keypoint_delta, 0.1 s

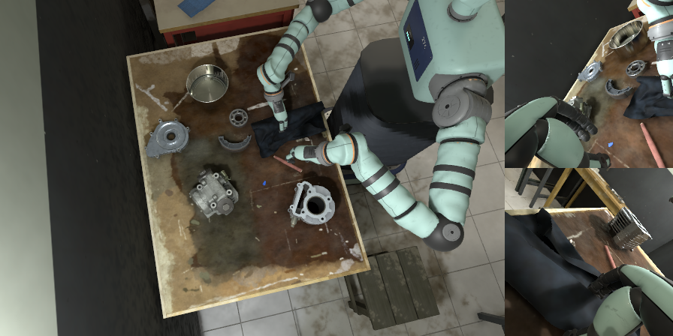R 105 1131 478, 0 100 0, 28 0 -96, 44, tips 13 10 105, 17 66 106, 4 67 106. L 150 963 286, -1 100 0, 99 1 -13, 27, tips 13 -20 105, 18 -59 106, 3 -60 105. Base. Camera 1145, 1 97 26, 100 -1 0

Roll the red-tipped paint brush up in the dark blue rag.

R500500500504501486496501515t501520497i500489498m500494498 L500500500495500501504500500t500500500 B500500500
